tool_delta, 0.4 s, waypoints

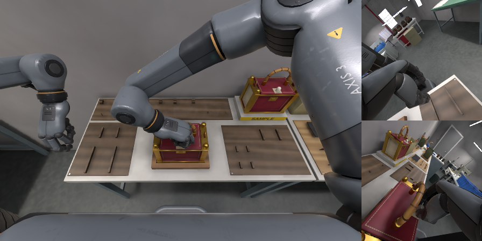R -2 457 236, 7 100 -1, 99 -7 -8, 9, tips 17 35 123, 25 61 125, 6 59 124, -13 41 61. L -370 434 229, 0 100 0, -1 0 100, 32, tips 17 -23 123, 26 -71 125, 6 -71 125, -13 -41 66. Base. Head 0 55. Camera 1405, 0 82 57, 100 0 0

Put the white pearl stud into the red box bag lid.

R499500509500500500491t500503499i500498500m500497499r500501499 L500500500500500500499t500500500i500500500m500500500r500500500 B500500500 E501500
